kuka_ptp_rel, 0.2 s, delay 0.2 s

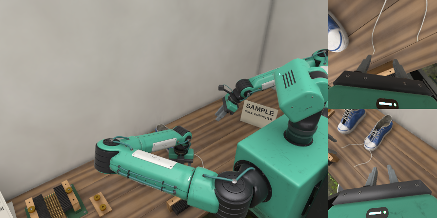R joints 113 58 -124 123 -97 40 16, 546 -200 212, 35 41 -84, 77 -64 0, 30. L joints 92 33 -113 116 -95 73 44, 458 118 91, -6 5 -100, -65 -76 0, 65. Torso joints 639. Base. Camera -200 650 1073, 67 -46 -59, -58 -81 -3

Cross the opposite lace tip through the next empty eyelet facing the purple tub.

R: PTP_REL {A1 0.06, A2 0.02, A3 0.03, A4 0.01, A5 0.08, A6 0.06, A7 -0.03}
L: PTP_REL {A1 -1.67, A2 1.77, A3 -2.03, A4 -1.14, A5 -2.86, A6 -1.82, A7 -8.46}
L: GRIP(68.2)
